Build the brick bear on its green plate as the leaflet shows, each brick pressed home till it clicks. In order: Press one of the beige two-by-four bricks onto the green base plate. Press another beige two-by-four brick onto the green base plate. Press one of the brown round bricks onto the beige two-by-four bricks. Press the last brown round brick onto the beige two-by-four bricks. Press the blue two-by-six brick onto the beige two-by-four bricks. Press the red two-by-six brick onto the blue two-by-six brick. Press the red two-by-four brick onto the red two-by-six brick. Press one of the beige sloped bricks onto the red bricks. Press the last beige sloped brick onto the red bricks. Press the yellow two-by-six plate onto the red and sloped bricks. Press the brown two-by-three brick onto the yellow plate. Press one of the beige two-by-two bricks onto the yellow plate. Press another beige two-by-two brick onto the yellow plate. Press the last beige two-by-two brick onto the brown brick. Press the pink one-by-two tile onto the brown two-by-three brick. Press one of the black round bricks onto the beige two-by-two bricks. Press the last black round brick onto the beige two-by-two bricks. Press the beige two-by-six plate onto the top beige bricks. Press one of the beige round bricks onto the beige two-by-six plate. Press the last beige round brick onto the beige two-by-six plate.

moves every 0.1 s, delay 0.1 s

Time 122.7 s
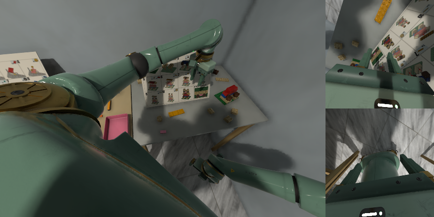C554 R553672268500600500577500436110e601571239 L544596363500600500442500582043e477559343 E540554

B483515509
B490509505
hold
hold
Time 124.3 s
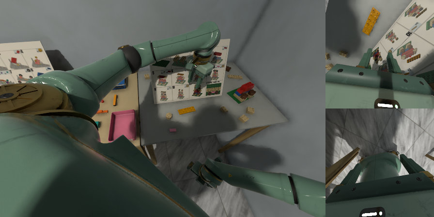C554 R549672264499600500577500436110e599570241 L540596359500600500442500582043e471554345 E540554

hold
hold
hold
L499496502500495499508
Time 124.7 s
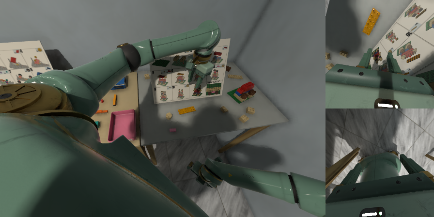C554 R549672264499600500577500436110e599569241 L540595359500600500442500582043e470553345 E540554

L497490504501490499500
L496486507501485499500
L495484508501482498500
L495482509501481497500
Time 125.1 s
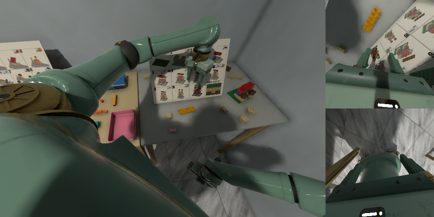C554 R549672264499600500577500436110e599569241 L540593360501600501435500576051e469550346 E540554

L495481509500481497500
L495481509500481498500
L495482509500480498500
L495482509500481498500
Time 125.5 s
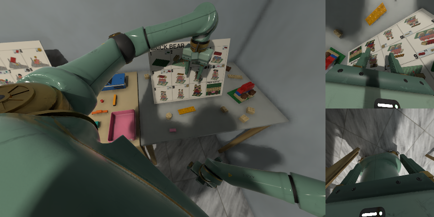C554 R549672264499600500577500436110e599569241 L537585364504600502415503552051e466545347 E540554

L495482509500481497500
L495482509500481497500
L495482509500480497500
L495481509500480497500
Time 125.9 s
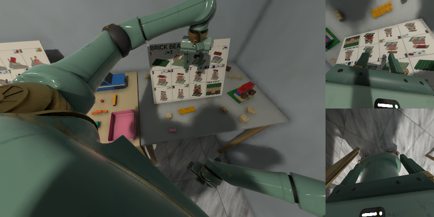C554 R549672264499600500577500436110e599569241 L535578368507600504404506526051e463540348 E540554

L495482509499481497500
L495482509499481497500
L495482509499481497500
L495482509499481497500
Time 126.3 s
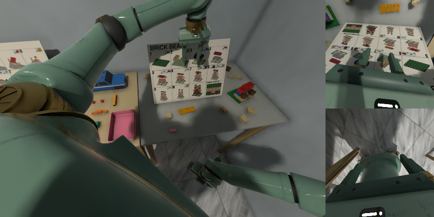C554 R549672264499600500577500436110e599569241 L533570372510599506401511498051e461535348 E540554

L495482509499481497500
L495482509499481497500
L494482509499481496500
L494482510498481496500
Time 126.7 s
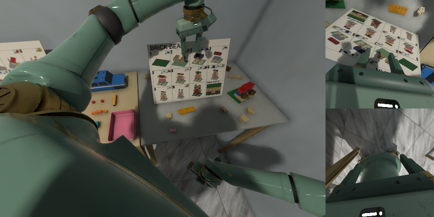C554 R549672264499600500577500436110e599569241 L531563376513599507406515470051e459530348 E540554

L493483511498481496500
L494483511498481497500
L494484511498481497500
L493485512498481496500
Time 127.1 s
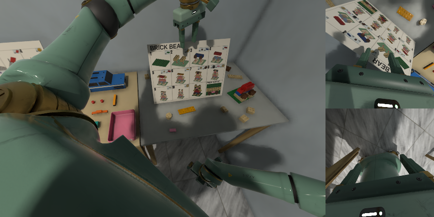C554 R549672264499600500577500436110e599569241 L529557380516598509417518448051e458525348 E540554

L492486513498481496500
L492487514498481496500
L492488515498481496500
L491491516498481496500
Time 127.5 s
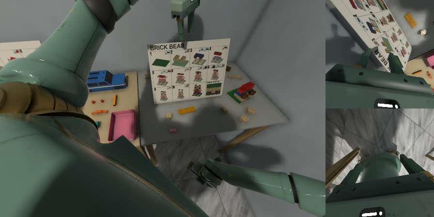C554 R549672264500600500577500436110e599569241 L526550386519598510438520424051e457522347 E540554

L490493517497481496500
L490496517497481495500
L490498516497482495500
L493499510499489497500
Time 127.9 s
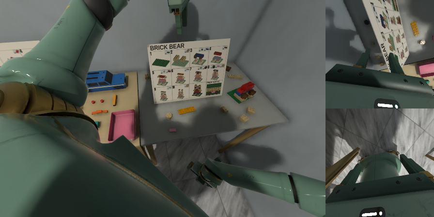C554 R549672264499600500577500436110e599569241 L522547393522597512463520409051e456520347 E540554

hold
hold
hold
L496501507498492498500
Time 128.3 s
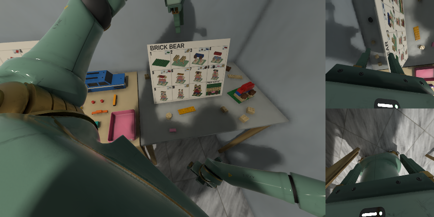C554 R549672264499600500577500436110e599569241 L520547396523596513472519406051e455520347 E540554

L492503514497485496500
L490506517496482496500
L490507516496481496500
L491507516496481495500
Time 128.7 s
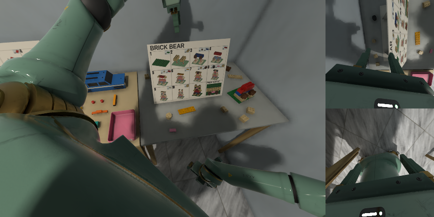C554 R549672264499600500577500436110e599569241 L518549401525596513489516402051e455521347 E540554

L491508515497481495500
L491509515497482495500
L491510515496482495500
L492511514495481494500
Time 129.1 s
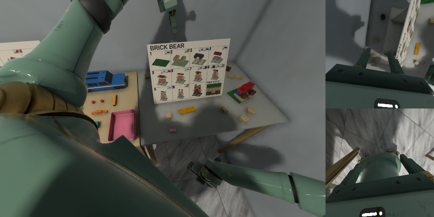C554 R549672264499600500577500436110e599569241 L514552407527595515517511402051e454523348 E540554

L492512513496482495500
L493510512497484495500
L494511509497487496500
L493517506498492498500
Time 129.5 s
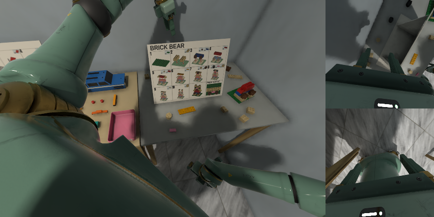C554 R549672264499600500577500436110e599569241 L511557413530594517542503409051e453525348 E540554

L490526503
L487537501e481516501
L485544500e478518500
L483549500
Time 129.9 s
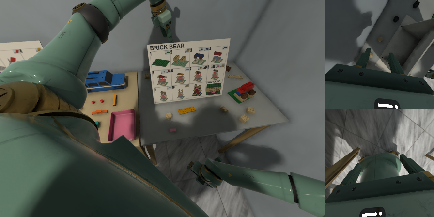C554 R549672264499600500577500436110e599569241 L508566415531594517549500413051e448530348 E540554

L483549501
L483549501
L483549501
L484549501
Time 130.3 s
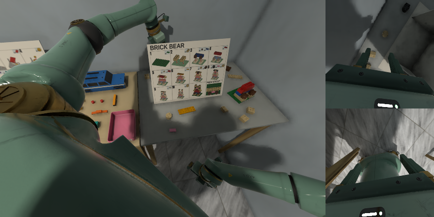C554 R549672264499600500577500436110e599569241 L500589415531594517549500413051e441539348 E540554

L484548501
L486540501
L488532500
L492522500
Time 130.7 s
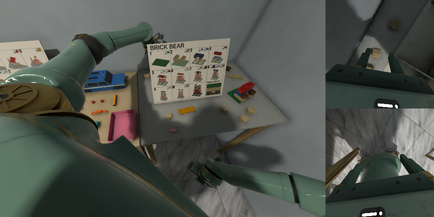C554 R549672264499600500577500436110e599569241 L494608416531594517549500413051e438547346 E540554

L495513500
L498506500
L499503499
hold
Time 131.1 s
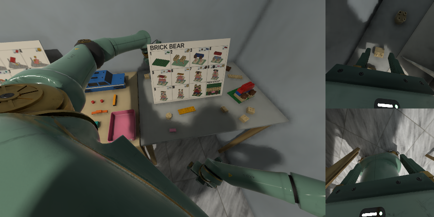C554 R549672264499600500577500436110e599569241 L491615416531594517548500413051e438550346 E540554

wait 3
L500499500
hold
hold
L499506499e501499500
L499513498
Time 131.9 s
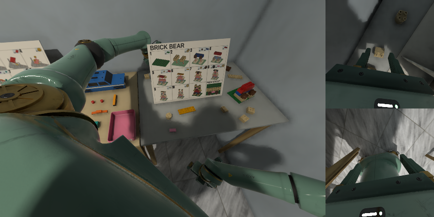C554 R549672264499600500577500436110e599569241 L491616416531594517549500413051e438550346 E540554

L499516498
L499515499
L499511500
L499506500
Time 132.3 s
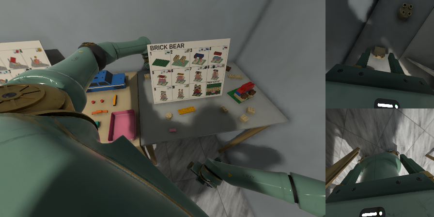C554 R549672264499600500577500436110e599569241 L491622416531594517549500413051e439552346 E540554

L500502499
hold
hold
L500499500500501499460
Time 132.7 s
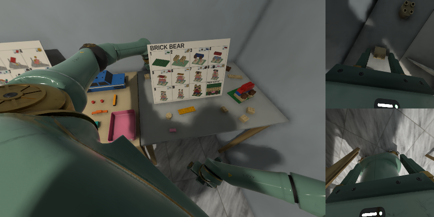C554 R549672264499600500577500436110e599569241 L491624416531594517549500413051e439553345 E540554

L500499500500501499460
L500499499500500500460
L500499499500500500490
L500499500500500500490
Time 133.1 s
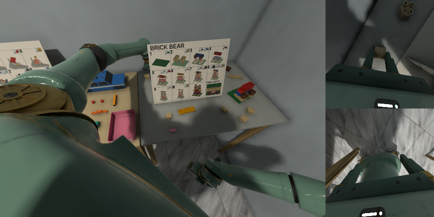C554 R549672264499600500577500436110e599569241 L491623416531593517548500412030e439553345 E540554

L500500500500500500490
hold
hold
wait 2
L499485499
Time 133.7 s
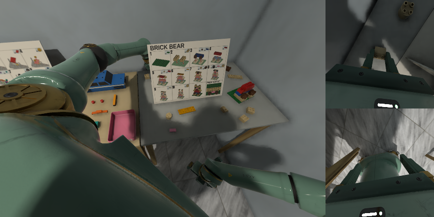C554 R549672264499600500577500436110e599569241 L491623416531593517548500412030e439553345 E540554

L498471499
R500499499 L490464495
L481466491
L473464488
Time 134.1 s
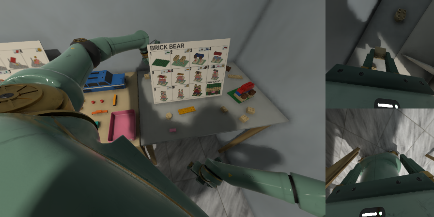C554 R549672264499600500577500436110e599569241 L489613414531593518548500412030e435549345 E540554

L470462486
L469460486
L470460486
L473465487
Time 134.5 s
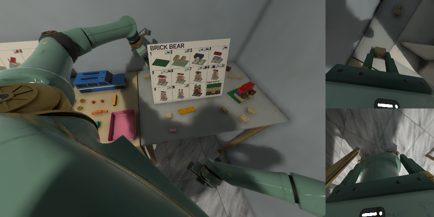C554 R549672264499600500577500436110e599569241 L477597409531593518548501412030e420542341 E540554

L478471487
L488483480
L496493470
L500499457
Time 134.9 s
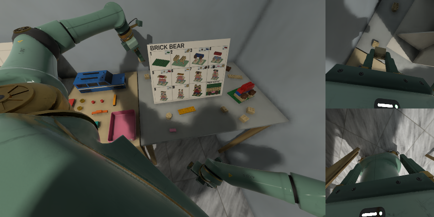C554 R549672264499600500577500436110e599569241 L470587402531593518548500412030e410538335 E540554

L501500447
L503500442
L505501441
L510502443
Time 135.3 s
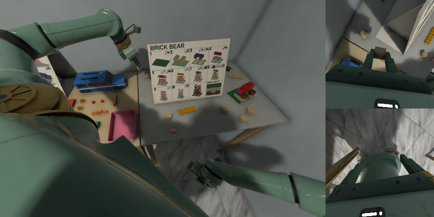C554 R549672264499600500577500436110e599569241 L471587381531593518548501412030e399536326 E540554

L518503445
L527505450
L536506455
L543507463
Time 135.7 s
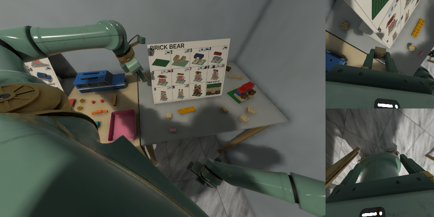C554 R549672264500600500577500436110e599569241 L479589359531593518548501412030e394535322 E540554

L548508469
L551508473e541510534
L550508476e546508532
L543506480e543506526
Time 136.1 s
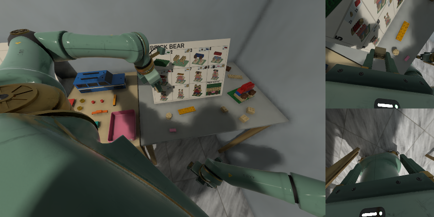C554 R549672264500600500577500436110e599569241 L499592347531593517548500412030e407539334 E540554

L534506483
L523503489
L515501493
L508500496
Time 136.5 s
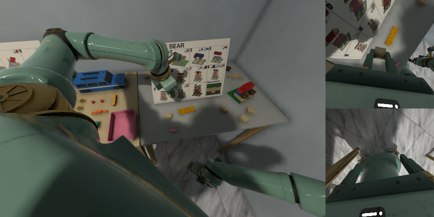C554 R549672264499600500577500436110e599569241 L511594341531593517548500412030e423541342 E540554

L504500498
hold
hold
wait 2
R500499500
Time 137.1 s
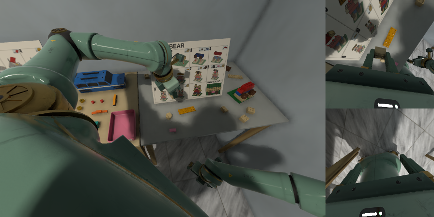C554 R549672264499600500577500436110e599569241 L514594340531593517548500412030e425542343 E540554

R500494500e498492500 L499493499e499499498
R501485501501500499500e496482499 L499484499e498495496
R500477501e495474498 L499477499e498489494
R499476499e495472498 L500476499e499487494
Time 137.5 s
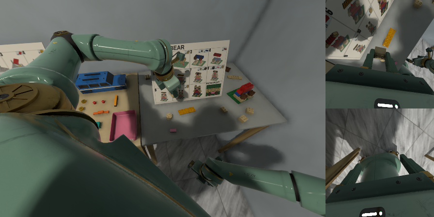C554 R551671266500600501577500436110e599569242 L515594341531593517548500412030e426545344 E540554

R500478499e494473498 L501478500e500487495
R500484499e494479497 L500485500e500490495
R499493499499500501500e496490498 Le500497497
Re498498500
